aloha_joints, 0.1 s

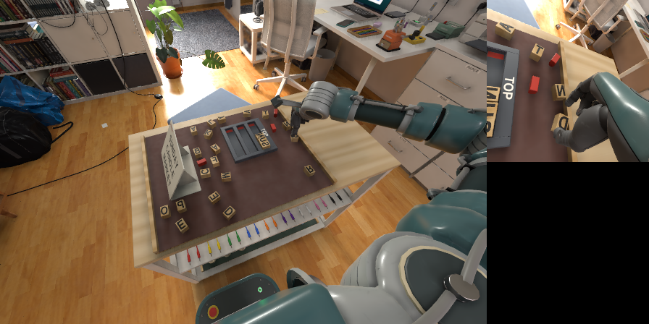R joints 79 79 -92 111 48 -63 73, 520 -377 65, 1 3 -100, 89 -46 0, 23, tips 15 20 124, 15 73 125, 6 43 74, -10 40 65, -22 40 58. Torso joints 579. Base. Camera 120 -32 550, 55 -21 -81, -36 -93 0
[1.385, 1.383, -1.601, 1.940, 0.846, -1.096, 1.267, 0.24, 0.015, 0.020, 0.124, 0.015, 0.073, 0.125, 0.006, 0.043, 0.074, -0.010, 0.040, 0.065, -0.022, 0.040, 0.058, 0.579, 0.000, 0.000, 0.000]

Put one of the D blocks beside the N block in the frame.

[1.377, 1.417, -1.603, 1.923, 0.880, -1.013, 1.128, 0.24, 0.015, 0.020, 0.124, 0.015, 0.073, 0.125, 0.006, 0.044, 0.074, -0.010, 0.040, 0.066, -0.021, 0.039, 0.059, 0.579, 0.000, 0.000, 0.000]
